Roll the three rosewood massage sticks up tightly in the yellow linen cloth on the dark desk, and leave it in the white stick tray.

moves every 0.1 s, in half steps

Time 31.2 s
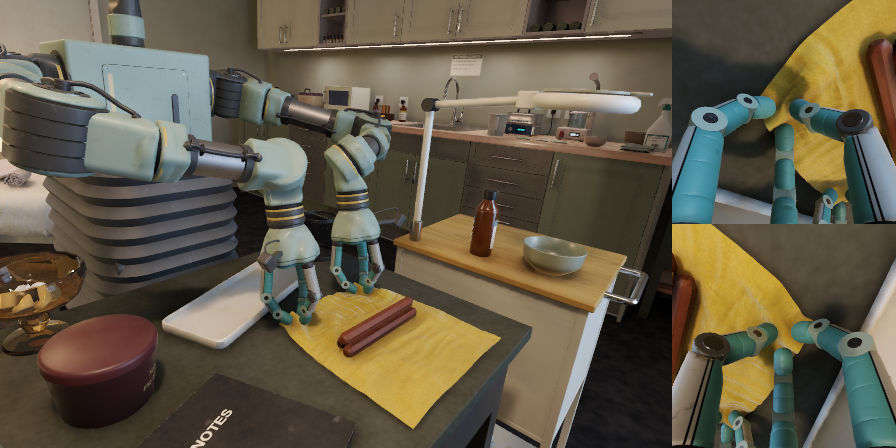C518 R492587391515598486430521568015t500485647i514507646m486507646e425514363 L520587420515598486570479432015t500513647i515492646m486493646e526522497

Rt500505500i496499500m504498500 Lt500494500i497501501m503501501
R496506498t500505500m504499501 Lt500494500i496501501m504501501
Rt500505500i497499501m503499501 Lt500494500i496501501m504501501
Rt500505500i497499501m503499501 Lt500494499i496501500m504501500
Rt500505500i497499501m504499501 Lt500494499i496501500m504502500
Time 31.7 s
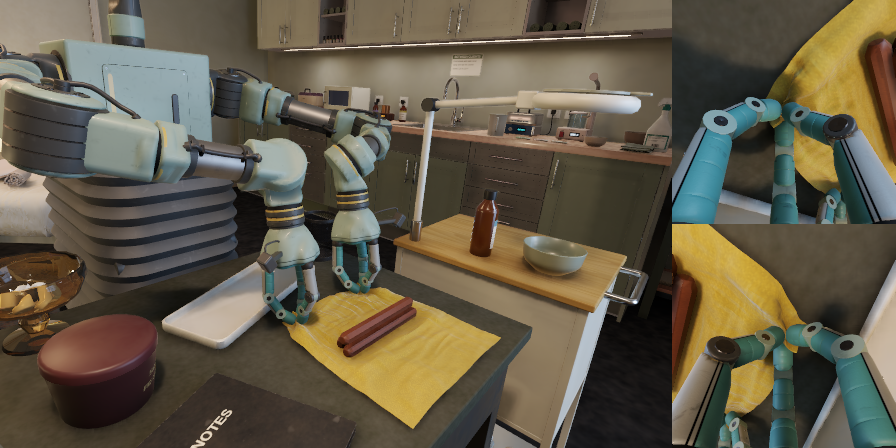C518 R492587391515598486430521568003t500492647i510505646m491504646e425514363 L520587420515598486570479432004t500506648i511495647m490495647e526522497

Rt500505500i496498501m504499501 L500506502t500495499i495502500m505502500
Rt500506499i496498500m505498500 Lt500498499m501500500
Rt500507499i499500500m506498500 Lt500496498i497501499m502501499
Rt500503498i500500499m507497499 Lt500486493i487507492m513507492
Rt500506497i496498498m505498498 Lt500478487i478512484m523513484
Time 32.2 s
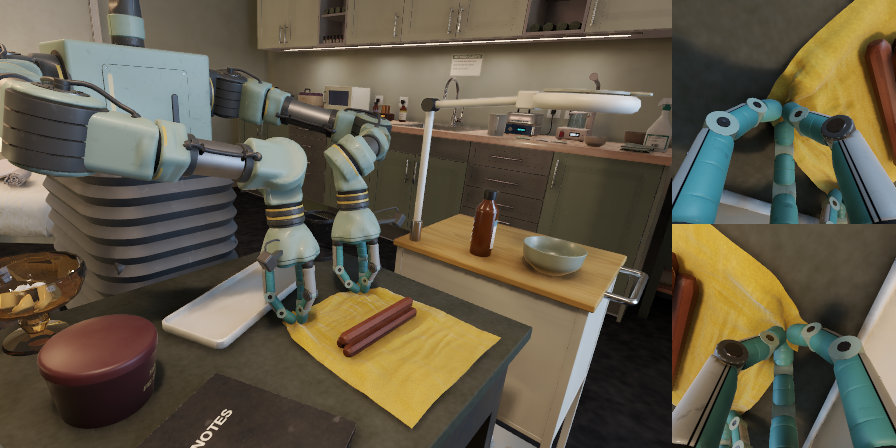C518 R492586391515598486430521568001t500494648i510506647m494503648e425514363 L520587420515598485570479432002t500506648i510495647m491495647e526522497

Rt500514492i484491491m515492490 Lt500474483i472515478m528516478
R496508498t500522487i475486483m523487482 Li473515479
Rt500526484i471483478m528484477
Lt500476484
Rt500525484
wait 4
R496506498
R496498498 L500498502
R498490498 L500490502
R498478496 L502478500
R501466494 L502466498
